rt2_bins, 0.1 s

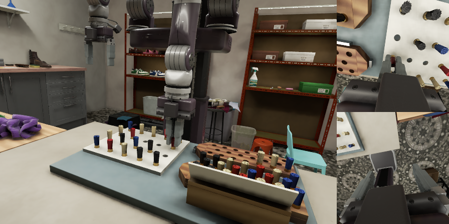R 318 -201 248, 0 0 -100, 0 -100 0, 94. L 433 171 53, 1 0 -100, 1 -100 0, 13. Base. Camera 915 362 270, -88 -39 -25, -42 91 6

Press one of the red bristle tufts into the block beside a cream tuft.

0 128 128 128 128 128 128 0 128 128 136 128 128 128 254 128 128 128
